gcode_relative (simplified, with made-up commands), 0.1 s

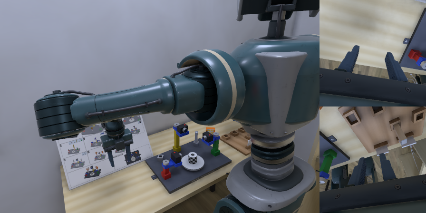R 336 -284 153, -40 8 -91, -18 -98 -1, 30. L 341 380 163, 0 0 -100, -3 -100 0, 56. Base. Camera -294 522 662, 81 -43 -40, -49 -87 -6

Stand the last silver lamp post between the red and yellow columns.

T1 G91 G1 X-7.2 Y-20.3 Z-4.7 A0.0 B-0.6 C2.6 S29.8
